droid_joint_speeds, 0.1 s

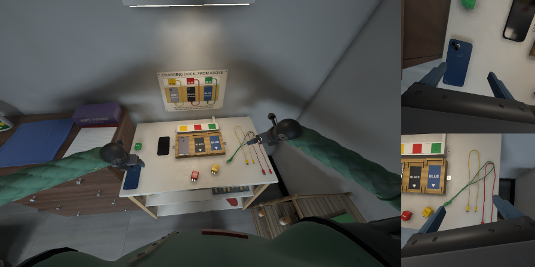R joints -3 63 -15 134 -137 72 32, 566 -363 999, 45 12 -88, 25 -97 0, 110. L joints 36 67 -70 129 -136 73 64, 534 313 902, 22 0 -97, 0 -100 0, 95. Torso joints 857. Base. Head -6 50. Camera 134 -8 1612, 64 -7 -77, -10 -99 0

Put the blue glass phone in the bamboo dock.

[0.01, -0.01, -0.01, -0.01, 0.00, 0.00, 0.00, 0.00, -0.08, 0.09, -0.01, -0.09, -0.01, -0.18, -0.11, 0.12, 0.001, 0.000, 0.000, 0.00, 0.00, 0.00]
